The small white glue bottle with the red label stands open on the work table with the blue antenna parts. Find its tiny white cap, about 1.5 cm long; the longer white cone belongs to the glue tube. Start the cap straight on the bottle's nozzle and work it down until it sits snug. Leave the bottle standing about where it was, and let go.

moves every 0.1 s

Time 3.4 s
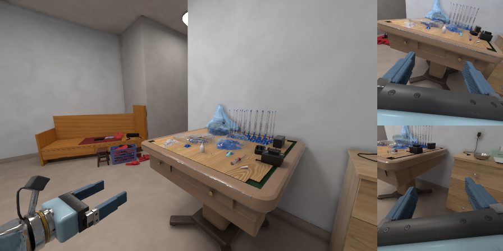C510 R608563241533507594592473470094e537585131 L447563335548507587588501452094e489549246

R500499500 L500499500
R500497501 L500497501
R500491501e500491500 L500491501e500491500
R500482501e500483500 L500483501e500482500
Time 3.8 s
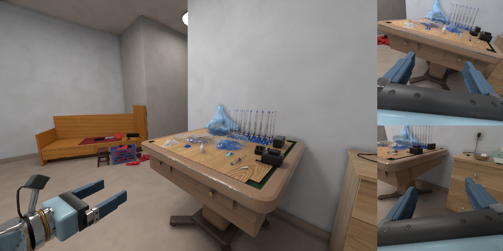C511 R608562241533507594592474470094e537586131 L447563335548507587588501452094e489550246

R500474500e500476500 L500475500e500476500
R500470500e499474502 L500471500e501477500
R500472500e499475502 L500472500e500477500
R500476501e500477500 L500475501e500478500
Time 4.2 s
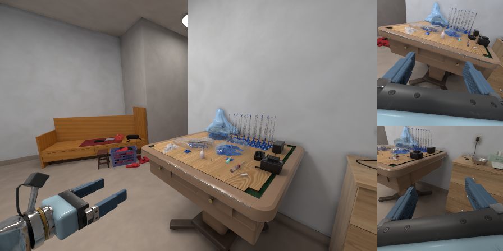C510 R608561241533507594592474470094e537585132 L447562335548507587588501452094e489550246

R500478501e501479499 L500477500e500478500
R500477500e500478500 L500477500e500478500
R500476500e500478500 L499477500e500478500
R500480500e500480499 L499481501e499478500
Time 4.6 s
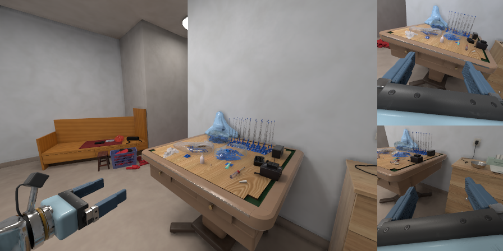C510 R608561241533507594592474470094e537585132 L447561335548507587588501452094e489550246

R500487501e501484498 L500487501e499481500
Re501493498
hold
hold
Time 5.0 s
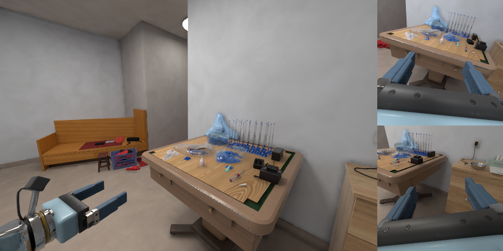C510 R608563241533507594592474470094e537585131 L447563335548507587588501452094e489549246

hold
hold
L505499507499500500500
L511499514498500501500
L517500522497501502500
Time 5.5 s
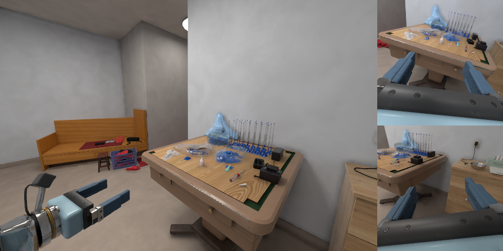C510 R608563241533507594592474470094e537585131 L449563338548508587588500452094e490549247

L522500528497501502500
L527501535497501502500
L531502539497501502500e508497510
L533504540496501502500e507497513
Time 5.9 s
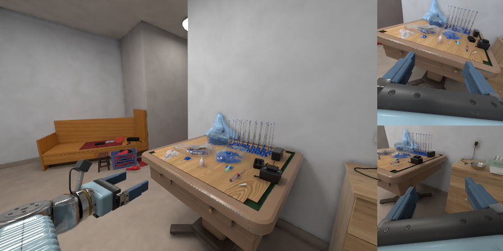C510 R608563241533507594592474470094e537585131 L458564348549513586587501450094e492548249

L533505541496501502494e505497514
L533506542496501503500e502497514
L533507542496501503494e500496515
L533507541496500502500e498495516
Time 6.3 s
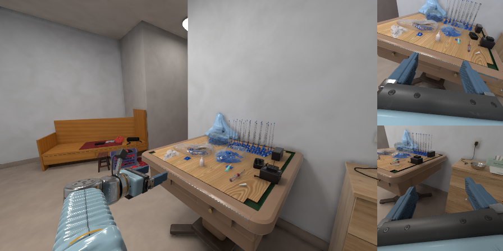C511 R608563241533507594592474470094e537585131 L473567367550520584586501448082e492547255

L533508541496501502494e497495518
L533509540496501502500e495495521
L533509541496501502494e494496523
L532509540497501502500e492496525
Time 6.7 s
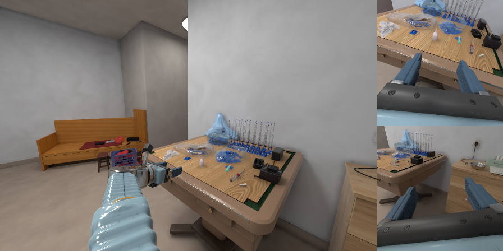C511 R608563241533507594592474470094e537585131 L486571383551527582585500447070e490545264

L531510540497501503494e491497527
R499498500 L532511540496500503500e489497529
L532511540496500502494e487498532
L532512540496501502500e485499535
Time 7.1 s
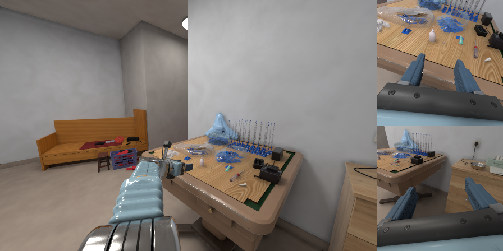C511 R608563241533507594592474470094e537585131 L499575399551533580584501446058e486544275

L532513541496501502494e483502538
L532513540496501503500e480504540
L529512537497501502500
L518506524499500501500e476506527
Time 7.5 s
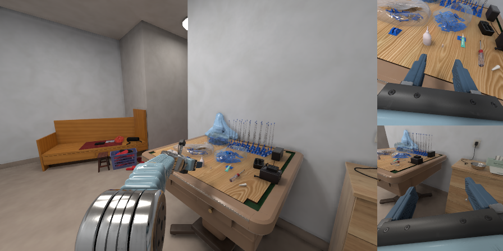C511 R608563241533507594592474470094e537585131 L512582415551540576583500444052e478545291

Le478504512
Le482503503
Le484502502
Le486503503
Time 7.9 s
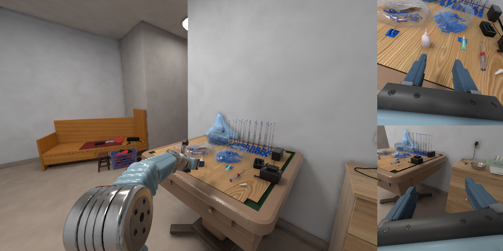C511 R608563241533507594592474470094e537585131 L514582417551540577583501445052e471547294

Le488502503
Le489502502
hold
Le491502502
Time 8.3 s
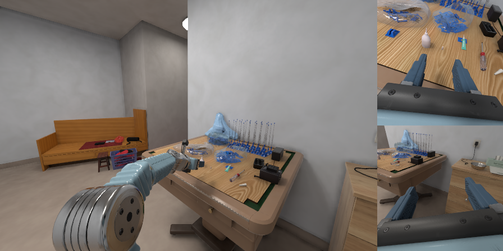C511 R608563241533507594592474470094e537585131 L514582417551540577583501445052e467547295

hold
Le491503502
hold
Le493502502
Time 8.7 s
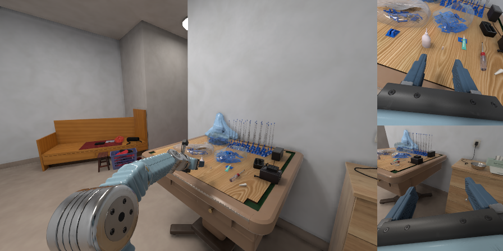C511 R608563241533507594592473470094e537585131 L514582417551540577583501445052e463548296

hold
Le493502502
hold
Le493503502
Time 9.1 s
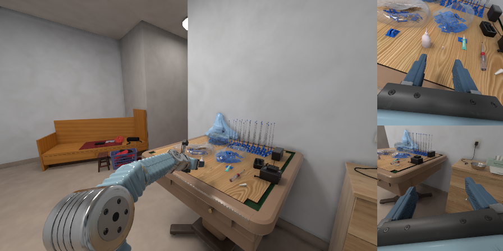C511 R608563241533507594592473470094e537585131 L514582417551540576583501445052e461549296

hold
L503499502500500500494e495503505
L511505515498500501500
L524511529497501502500
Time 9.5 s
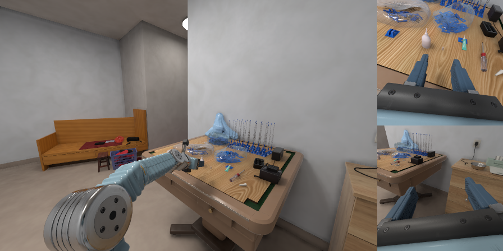C511 R608562241533507594592473470094e537585131 L516582419551540576583500445046e461550300

L529516537496501502500
L529516536496501502500
L526515531497501502500
L522513527497501502500
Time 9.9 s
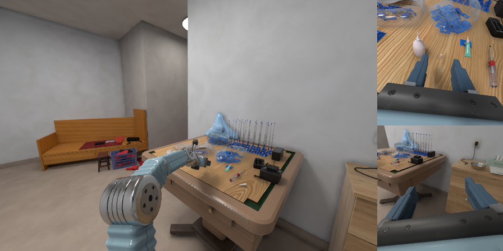C511 R608563241533507594592474470094e537585131 L527590433550547573582500443046e472554315

L518512522
L514510517498500501500
L509508512499500501500
L505505507
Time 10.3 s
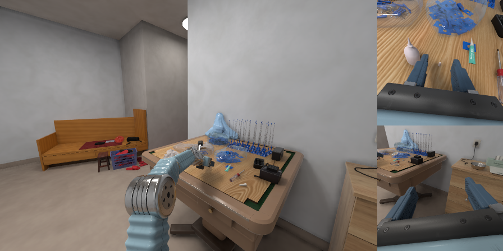C511 R608563241533507594592474470094e537585131 L533595441550550571582500443046e479559324

L502502503500500500500
hold
hold
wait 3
L499496499
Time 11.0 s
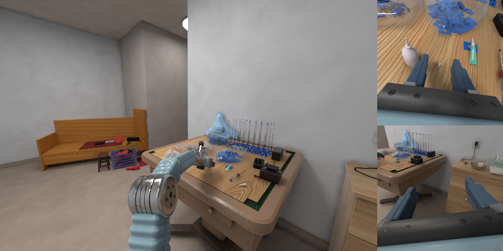C511 R608563241533507594592474470094e537585131 L534596442550550571582500443046e479559325

hold
L499496499
hold
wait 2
L503501502500500500496
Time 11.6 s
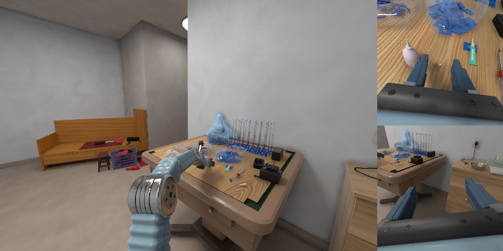C511 R608563241533507594592474470094e537585131 L533595442550550571582500443046e479559325

L506504505
L508507507500500500496
L507509507501500500496
L504510504501500500496
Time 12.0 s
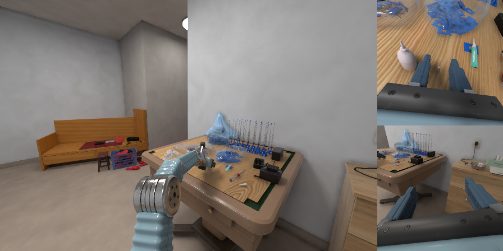C511 R608563241533507594592474470094e537585131 L536598445550550571582500443038e482561327

L502509502500500500496
L501505500500500500496
L500502500500500500496
L499499499500500500496
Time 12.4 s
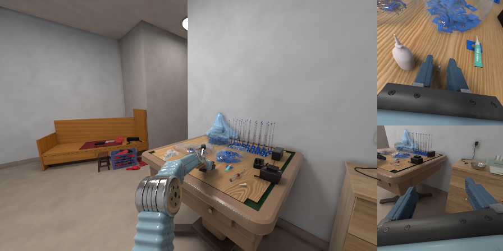C511 R608563241533507594592474470094e537585131 L537601445549550571582500443030e482562329

L499498499500500500496
L500498499500501500496
L500498499500500500496
L499498499500500500496
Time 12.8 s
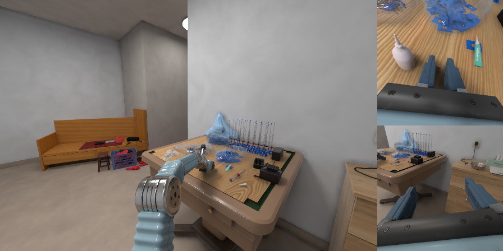C511 R608563241533507594592474470094e537585131 L537601445550550571582500442022e482562329

L500498499501500500496
L499498499501500500496
L500498499500500500496
L499498499500500500496
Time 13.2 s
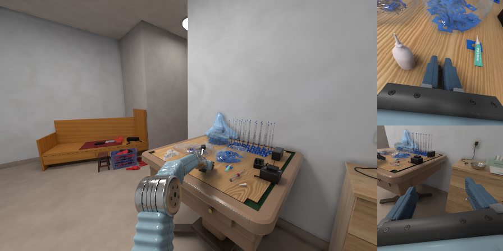C511 R608563241533507594592474470094e537585131 L537602445550550571582501442014e482562328

L500498499500500500496
L499498499500500499497
L500498500500500499497
L499498500500500500500
